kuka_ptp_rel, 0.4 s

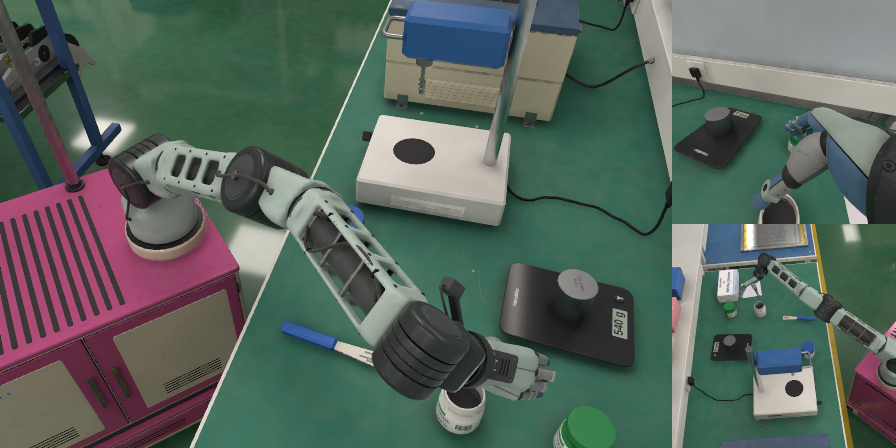R joints 70 60 -51 32 93 90 -29, 537 -883 167, 45 39 -80, 65 -76 0, 81, tips 13 -11 103, 18 89 104, 3 89 105, -11 90 102, -23 87 86. Camera 131 -1128 844, 35 61 -71, 86 -50 0

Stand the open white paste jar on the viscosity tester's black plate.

PTP_REL {A1 7.15, A2 1.15, A3 6.60, A4 5.26, A5 4.33, A6 0.39, A7 1.94}
